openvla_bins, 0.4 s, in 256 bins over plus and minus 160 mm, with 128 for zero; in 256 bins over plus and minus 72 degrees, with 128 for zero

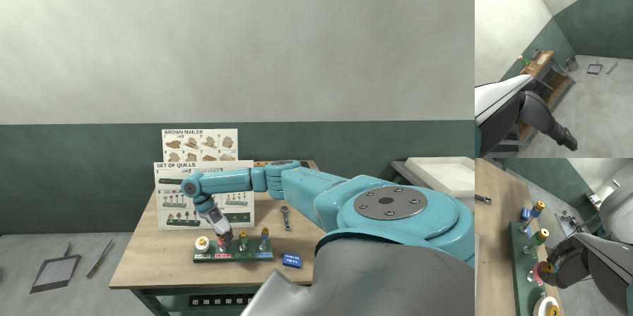R -55 282 632, -1 81 59, 69 43 -58, 22, tips 15 28 124, 24 65 125, 6 66 125. L -540 372 19, -1 80 60, 97 16 -19, 96, tips 15 12 123, 21 -106 124, 4 -106 125. Base. Head -46 36. Camera 1542, 0 -81 -59

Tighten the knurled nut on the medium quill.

128 128 128 128 75 89 58 128 128 128 128 128 128 128 128 128 128 128 128 128 128 128 255 128 128 128 128 128 128 128 128 128 128 128 128 128 128
